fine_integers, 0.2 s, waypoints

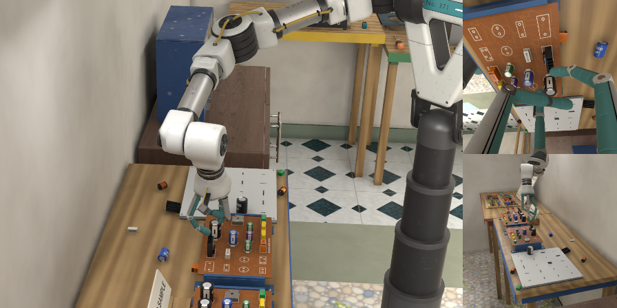R 529 -231 100, -29 -20 -94, 12 -98 17, 50, tips 0 46 164, 21 12 199, -21 12 200. Base. Camera 1498 843 1033, -61 -65 -45, -74 67 2
52923,-23081,10033,29183,1379,-4576,5012,0,4601,16352,2113,1216,19945,-2077,1202,19997,0,0,0

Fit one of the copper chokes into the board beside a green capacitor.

55711,-24893,9091,31624,5573,-3649,5029,0,4595,16351,2150,1215,19939,-2080,1214,19992,9,2,-1
